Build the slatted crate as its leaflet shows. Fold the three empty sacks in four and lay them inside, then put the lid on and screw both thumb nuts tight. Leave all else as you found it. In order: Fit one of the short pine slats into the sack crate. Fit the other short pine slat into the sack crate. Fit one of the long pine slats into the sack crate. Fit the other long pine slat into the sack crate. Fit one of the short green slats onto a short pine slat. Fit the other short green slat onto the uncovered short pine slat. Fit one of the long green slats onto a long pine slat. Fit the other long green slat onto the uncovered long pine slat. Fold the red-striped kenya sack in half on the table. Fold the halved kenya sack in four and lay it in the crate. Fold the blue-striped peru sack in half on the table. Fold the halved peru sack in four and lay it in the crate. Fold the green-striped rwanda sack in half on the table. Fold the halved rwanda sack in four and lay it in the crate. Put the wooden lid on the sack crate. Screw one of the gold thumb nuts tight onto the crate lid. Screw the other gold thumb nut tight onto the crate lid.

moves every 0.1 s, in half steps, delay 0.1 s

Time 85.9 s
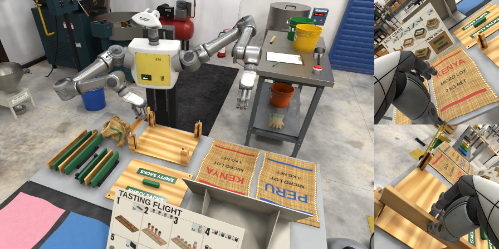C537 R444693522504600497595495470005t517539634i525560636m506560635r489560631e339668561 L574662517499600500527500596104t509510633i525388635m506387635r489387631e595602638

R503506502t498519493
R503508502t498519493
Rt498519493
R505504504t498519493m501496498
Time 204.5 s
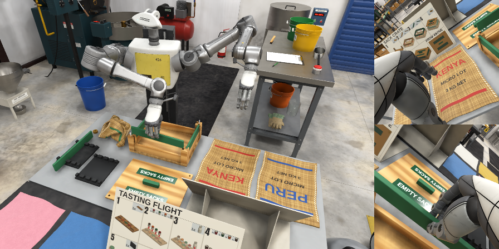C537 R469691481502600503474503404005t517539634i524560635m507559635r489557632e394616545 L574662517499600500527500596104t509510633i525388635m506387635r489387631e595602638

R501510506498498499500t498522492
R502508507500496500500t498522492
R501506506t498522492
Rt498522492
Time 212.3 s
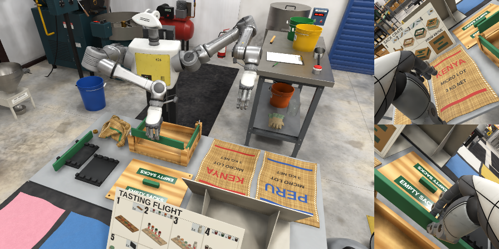C537 R469694481500600504477503403005t517538634i525560635m505558634r489557631e395616545 L574662517499600500527500596104t509510633i525388635m506387635r489387631e595603638

Rt494521492
R501500506500498500500t494521492
Rt494521492
R502502504t494521492m501491495
Rt494521492
Rt494521492
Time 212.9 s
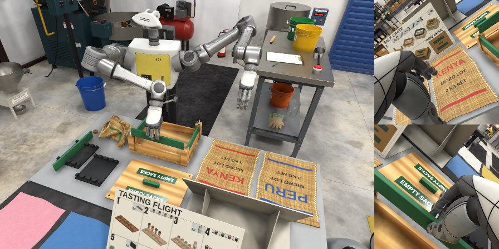C537 R470694481500600503478503402005t517538634i525560635m506558634r489557631e394616545 L574662517499600500527500596104t509510633i525388635m506387635r489387631e595603638

R502502504500498500500t494521492i499491497m499492496
R501504506t494521492
R499506504t494521492
Rt494521492m499491495
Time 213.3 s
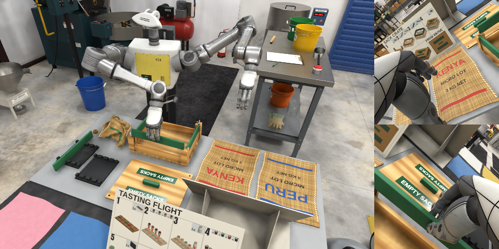C537 R470694481500600503479503402005t517538634i525561635m507558634r489557631e394617545 L574662517499600500527500596104t509510633i525388635m506387635r489387631e595603638

R501504506t494521492
R501504506t494521492
R501506506t494521492
Rt494521492
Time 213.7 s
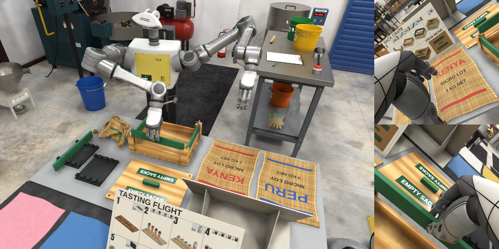C537 R470695481500600503479503402005t517538634i525560635m506558634r489557631e394617544 L574662517499600500527500596104t509510633i525388635m506387635r489387631e595603638

R502504504t494521492
Rt494521492
Rt494521492
Rt494521492
Rt494521492
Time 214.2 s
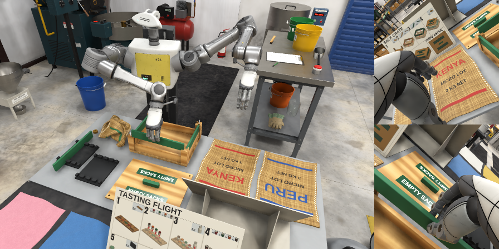C537 R470696481500600503479503402005t517538634i525560635m506558634r489557631e394618544 L574662517499600500527500596104t509510633i525388635m506387635r489387631e595603638

Rt494521492
Rt494521492
Rt494521492
Rt494521492
R499500504t494521492
Rt494521492
R500500503502498501500t494521492
Rt494521492
Rt494521492
Rt494521492
Rt494521492
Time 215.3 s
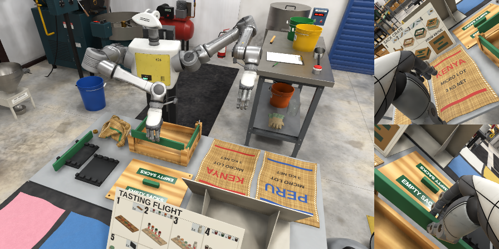C537 R470696481499600504480504402005t517538634i525561635m507558634r489557631e394618544 L574662517499600500527500596104t509510633i525388635m506387635r489387631e595603638

Rt494521492
Rt494521492m500492496
Rt494521492
Rt494521492
R501502506498500499500t494521492
R499502507500500497500t494521492
R498502506t494521492
R499502504t494521492
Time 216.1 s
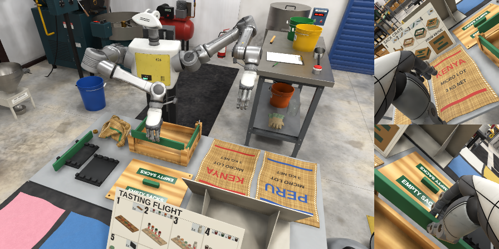C537 R469696481501600503480503402005t517538634i525561635m507558635r489557631e394618544 L574662517499600500527500596104t509510633i525388635m506387635r489387631e595603638

R501502506498500499500t494521492
R501502506t494521492
R499504504501500498500t494521492
R499504504501500498500t494521492
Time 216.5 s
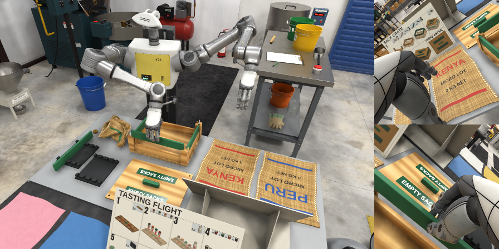C537 R469696481501600503480503402005t517538634i525561635m507558635r489557631e393618544 L574662517499600500527500596104t509510633i525388635m506387635r489387631e595603638

Rt494521492
Rt494521492
R501500506t494521492
Rt494521492
Rt494521492
Rt494521492
R501504506t494521492
R499506507t494521492
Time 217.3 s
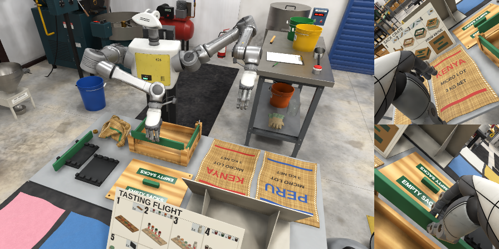C537 R469696481502600503480503402005t517538634i525561635m507558635r489557631e393618544 L574662517499600500527500596104t509510633i525388635m506387635r489387631e595603638

R499510507498498499500t495521492
R499514507t495521492i498490496
R498520506498500499500t495521492
R499524507t495521492
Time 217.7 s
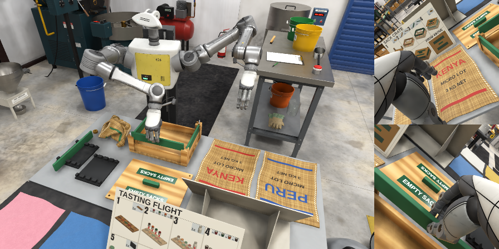C537 R469698481503600502480502402005t517538634i525561635m507558635r489557631e392620544 L574662517499600500527500596104t509510633i525388635m506387635r489387631e595603638

R499528507t495521492
R498530506t495521492r499499500
R499524504t495521492e517546488
R499516504t495521492e517538491
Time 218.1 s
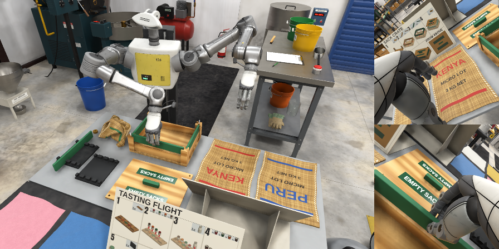C537 R469703481503600502480502402005t517539634i525561635m507558635r488556631e392623543 L575662517499600500527500596104t509510633i525388635m506387635r489387631e595603638

R501508506t495521492
R501506506t495521492
Rt495521492
Rt495521492
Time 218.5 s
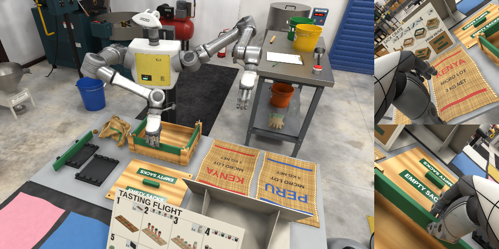C537 R469705481503600501480502402005t517539634i525561635m507558635r488557632e392624543 L574662517499600500527500596104t509510633i525388635m506387635r489387631e594603638

Rt495521492
Rt495521492
R501502506t496516495i499492497m499494497
Rt498505498i500497499m500498499r500499500
Rt500499500i500501500m500501500r500501500
hold
Ri500501500m500501500r500502500
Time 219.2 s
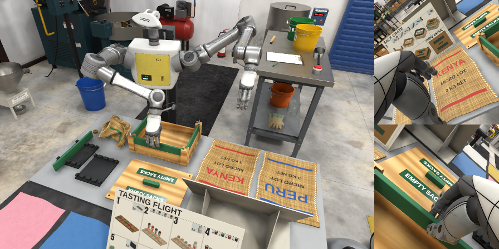C537 R469706481503600501480502402008t516536635i525562635m507560635r488557632e392624542 L574662517499600500527500596104t509510633i525388635m506387635r489387631e595603638

Rt500500499i500501500m500501500r500502500
Rt500498500i500503500m500503500r500503500
Rt499494500i500507500m500508500r500508500
Rt499494500m500508500r501510500
Rt499497500r501509500
hold
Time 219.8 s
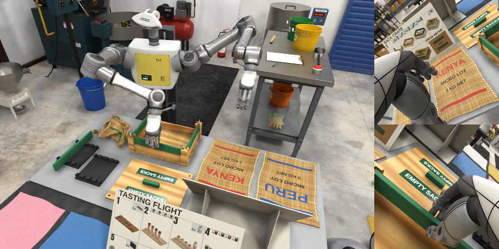C537 R469706481503600501480502402020t515532634i525568635m507567635r488565632e392624543 L574662517499600500527500596104t509510633i525388635m506387635r489387631e595603638

hold
hold
hold
R499496504
R499490504
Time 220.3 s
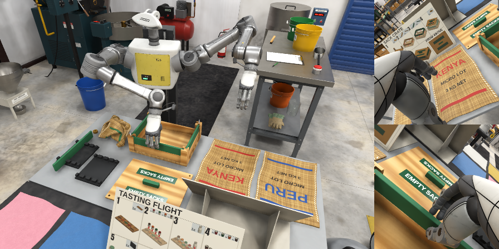C537 R469706481503600502480502402022t515531634i525570636m507569635r489570632e392624543 L574662517499600500527500596104t509510633i525388635m506387635r489387631e595603638

R501480506
R501470506
R501456506
R495448506500498500500
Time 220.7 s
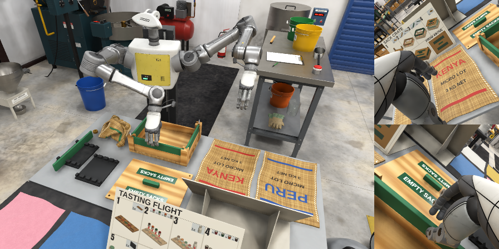C537 R469700481503600501480502402022t515531634i525570636m507569635r489570632e392622543 L574662517499600500527500596104t509510633i525388635m506387635r489387631e595603638

R478450506500492500500e484500501
R457458507500484500500e460502502
R434476507502476501500e434516504
R417488509502468501500e415526508
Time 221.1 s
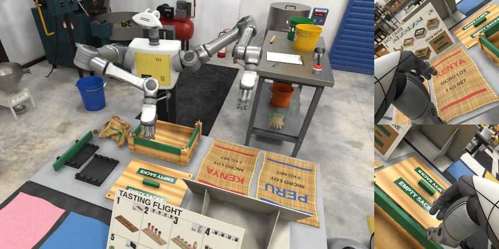C537 R463690482503600501489501401022t515531634i525570636m507569635r489570632e385615546 L575662517499600500527500596104t509510633i525388635m506387635r489387631e595602638

R410494509500466500500e410532511
R409494510499466502500e412534515
R410496511499466502500e420532519
R411498510502466501500e429526523
